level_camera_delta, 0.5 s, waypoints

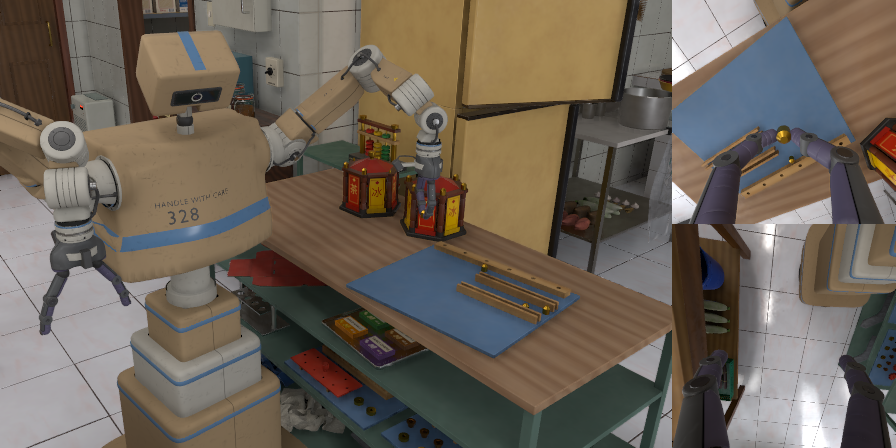R -437 601 1031, 0 100 0, 73 0 68, 126, tips 0 -74 146, 0 74 147. L 225 592 1519, 0 100 0, -21 0 98, 12, tips 0 14 146, 0 -14 146. Base. Camera 790, 0 38 92, 100 -1 0

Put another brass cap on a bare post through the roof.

R500500501500500500500 L487486687500500500488t500493497i500511496 B500500500
